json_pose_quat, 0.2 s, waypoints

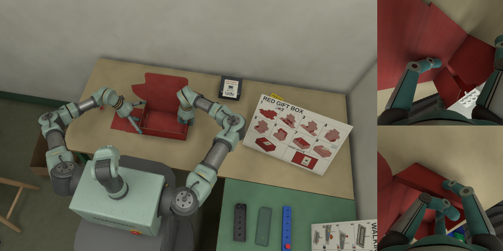R 537 -116 823, 0 0 -100, -100 -4 0, 16, tips 0 25 96, 15 5 149, -6 3 145. L 522 146 776, 4 -55 -83, 88 -37 29, 132, tips 0 104 133, 6 -2 143, -97 -54 128. Base. Camera -200 -277 2163, 47 10 -88, 21 -98 0
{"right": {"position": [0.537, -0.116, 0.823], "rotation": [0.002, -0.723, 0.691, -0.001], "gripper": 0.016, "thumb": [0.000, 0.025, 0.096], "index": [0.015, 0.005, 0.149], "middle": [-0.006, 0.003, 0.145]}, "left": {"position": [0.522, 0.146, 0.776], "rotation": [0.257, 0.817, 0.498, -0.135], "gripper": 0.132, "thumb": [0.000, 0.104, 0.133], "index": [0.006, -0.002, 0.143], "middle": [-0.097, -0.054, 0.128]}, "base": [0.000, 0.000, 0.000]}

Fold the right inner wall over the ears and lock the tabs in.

{"right": {"position": [0.536, -0.117, 0.820], "rotation": [0.001, -0.723, 0.691, 0.000], "gripper": 0.004, "thumb": [0.000, 0.032, 0.093], "index": [0.000, 0.001, 0.143], "middle": [0.000, -0.001, 0.141]}, "left": {"position": [0.522, 0.145, 0.766], "rotation": [0.256, 0.817, 0.498, -0.139], "gripper": 0.140, "thumb": [0.000, 0.101, 0.136], "index": [0.023, -0.006, 0.149], "middle": [-0.097, -0.052, 0.129]}}
